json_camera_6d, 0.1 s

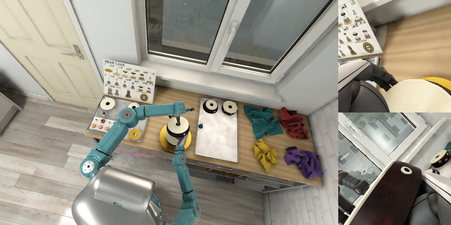R 54 98 1188, -51 -77 39, 86 -41 31, 45, tips 13 6 124, 15 88 126, 6 44 72. L 39 55 1170, 12 72 69, 50 55 -66, 71, tips 15 -4 124, 24 -90 125, 6 -90 125. Base. Camera 1263, 7 -49 -87
{"right": {"position": [0.054, 0.098, 1.188], "rotation": [0.078, -0.493, -0.866, 0.858, -0.410, 0.311], "gripper": 0.045, "thumb": [0.013, 0.006, 0.124], "index": [0.015, 0.088, 0.126], "middle": [0.006, 0.044, 0.072]}, "left": {"position": [0.039, 0.055, 1.170], "rotation": [0.858, -0.420, 0.296, 0.501, 0.554, -0.665], "gripper": 0.071, "thumb": [0.015, -0.004, 0.124], "index": [0.024, -0.090, 0.125], "middle": [0.006, -0.090, 0.125]}, "base": [0.000, 0.000, 0.000]}

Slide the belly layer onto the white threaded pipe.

{"right": {"position": [0.053, 0.103, 1.196], "rotation": [0.094, -0.473, -0.876, 0.862, -0.402, 0.310], "gripper": 0.045, "thumb": [0.016, 0.006, 0.125], "index": [0.015, 0.087, 0.126], "middle": [0.006, 0.044, 0.072]}, "left": {"position": [0.038, 0.061, 1.178], "rotation": [0.862, -0.412, 0.295, 0.498, 0.577, -0.648], "gripper": 0.070, "thumb": [0.015, -0.004, 0.124], "index": [0.025, -0.089, 0.126], "middle": [0.006, -0.090, 0.125]}, "base": [0.000, 0.000, 0.000]}
